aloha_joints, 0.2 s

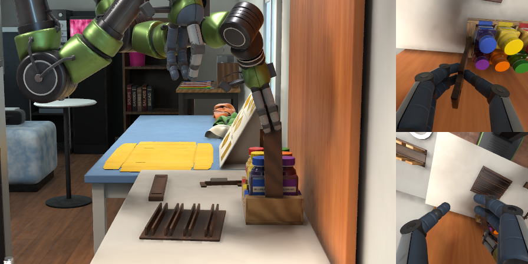R joints 5 4 136 -36 -112 -143, 427 -313 357, 0 1 -100, -43 90 0, 41, tips 0 -30 145, 12 28 147, -12 29 146. L joints -40 36 62 -40 -107 -55, 605 -112 227, 29 -7 -95, 5 100 -5, 1, tips 0 9 144, 12 -10 146, -12 -9 146. Torso joints 773. Base. Camera 475 -1487 425, -2 99 -15, 100 2 0
[-0.707, 0.630, 1.081, -0.700, -1.863, -0.957, 0.01, 0.000, 0.009, 0.144, 0.012, -0.010, 0.146, -0.012, -0.009, 0.146, 0.090, 0.073, 2.370, -0.637, -1.956, -2.492, 0.32, 0.000, -0.030, 0.145, 0.012, 0.028, 0.147, -0.012, 0.029, 0.146, 0.773, 0.000, 0.000, 0.000]

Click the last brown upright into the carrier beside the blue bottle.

[-0.683, 0.612, 1.108, -0.669, -1.842, -0.975, 0.00, 0.000, -0.015, 0.131, 0.012, 0.014, 0.133, -0.012, 0.016, 0.132, 0.090, 0.073, 2.370, -0.637, -1.956, -2.492, 0.33, 0.000, -0.029, 0.145, 0.012, 0.028, 0.147, -0.012, 0.028, 0.146, 0.773, 0.000, 0.000, 0.000]
